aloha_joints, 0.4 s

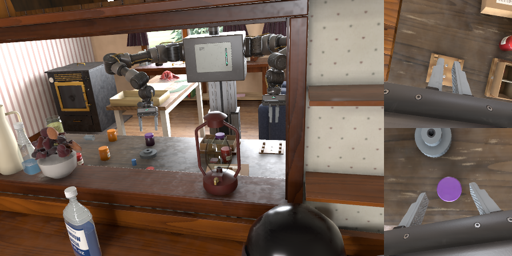R joints 91 61 -116 130 -55 -35 -39, 446 -343 95, 40 6 -92, 15 -99 0, 76. L joints 108 54 -121 122 -57 -22 -31, 525 344 171, 43 -3 -90, -7 -100 0, 16. Torso joints 868. Camera 2032 355 753, -89 -25 -37, -23 97 -10
[1.878, 0.943, -2.116, 2.126, -1.000, -0.390, -0.548, 0.14, 1.581, 1.066, -2.016, 2.268, -0.956, -0.607, -0.684, 0.69, 0.868]

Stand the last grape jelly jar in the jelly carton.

[1.879, 0.943, -2.116, 2.128, -1.001, -0.391, -0.546, 0.14, 1.500, 1.053, -2.014, 2.196, -0.871, -0.635, -0.765, 0.69, 0.868]
